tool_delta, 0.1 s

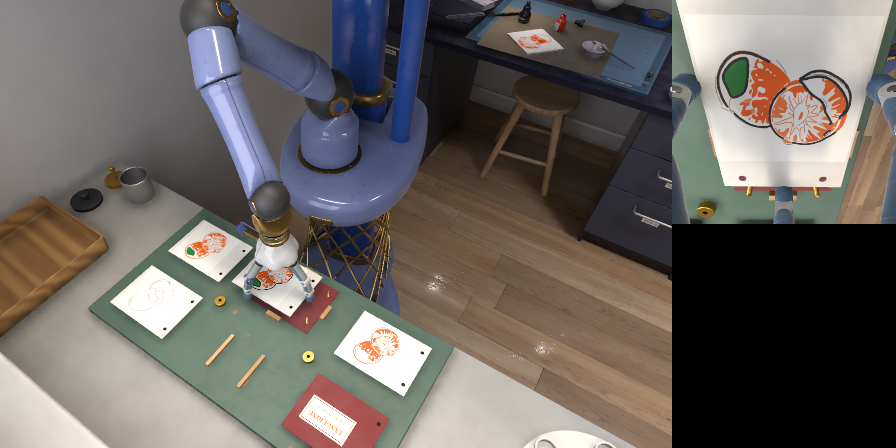R -116 898 633, 1 100 0, 89 -1 45, 137, tips 0 -77 147, 66 38 147, -66 38 147. Base. Camera 949, 0 75 66, 100 0 0

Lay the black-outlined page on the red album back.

R494503502500499500485t500503501i496497501m503498501 B500500500
